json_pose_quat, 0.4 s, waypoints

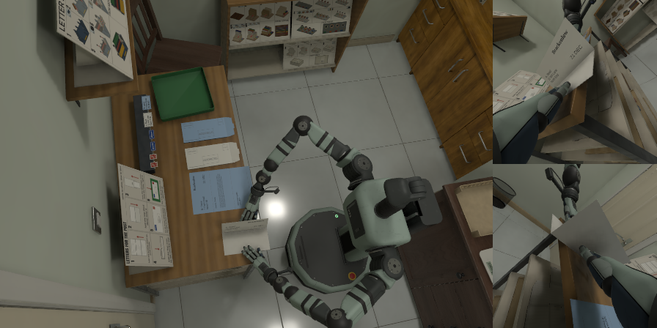R 529 -151 802, 14 21 -97, 54 81 25, 24, tips 47 87 63, 22 120 82, 4 127 89, -15 122 82. L 537 75 784, 15 -22 -96, -51 82 -27, 26, tips 46 -87 63, 22 -122 80, 4 -131 83, -15 -123 80. Base. Camera 750 282 2589, -13 -36 -93, -98 17 7
{"right": {"position": [0.529, -0.151, 0.802], "rotation": [0.039, 0.287, 0.949, 0.121], "gripper": 0.024, "thumb": [0.047, 0.087, 0.063], "index": [0.022, 0.120, 0.082], "middle": [0.004, 0.127, 0.089], "ring": [-0.015, 0.122, 0.082]}, "left": {"position": [0.537, 0.075, 0.784], "rotation": [0.044, -0.273, 0.952, -0.129], "gripper": 0.026, "thumb": [0.046, -0.087, 0.063], "index": [0.022, -0.122, 0.080], "middle": [0.004, -0.131, 0.083], "ring": [-0.015, -0.123, 0.080]}, "base": [0.000, 0.000, 0.000]}

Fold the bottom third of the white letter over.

{"right": {"position": [0.512, -0.156, 0.831], "thumb": [0.047, 0.088, 0.063], "middle": [0.004, 0.129, 0.085], "ring": [-0.015, 0.121, 0.082]}, "left": {"position": [0.535, 0.077, 0.779], "rotation": [0.037, -0.274, 0.954, -0.115], "gripper": 0.011, "thumb": [0.046, -0.088, 0.063], "index": [0.022, -0.119, 0.084], "middle": [0.004, -0.124, 0.091], "ring": [-0.014, -0.119, 0.085]}}
